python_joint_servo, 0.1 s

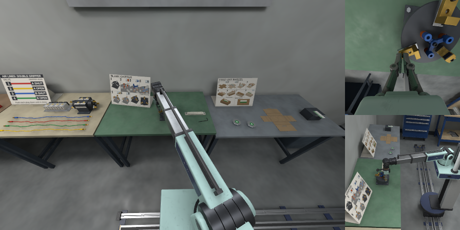R joints -21 92 155 155 -1 -92 -168, 768 274 116, 0 -1 -100, 15 -99 1, 4. Torso joints 691. Base. Head -1 47. Camera 34 169 821, 68 -1 -73, -2 -100 0
arm.servo_j([-0.368, 1.600, 0.155, 0.155, -0.009, -1.605, -2.925])
arm.gripper.move(0.004)
torso.move(0.691)
base.move(0.000, 0.000, 0.000)
head.move(-0.016, 0.817)

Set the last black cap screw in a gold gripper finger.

arm.servo_j([-0.365, 1.604, 0.154, 0.154, -0.001, -1.606, -2.927])
arm.gripper.move(0.007)
head.move(-0.014, 0.816)
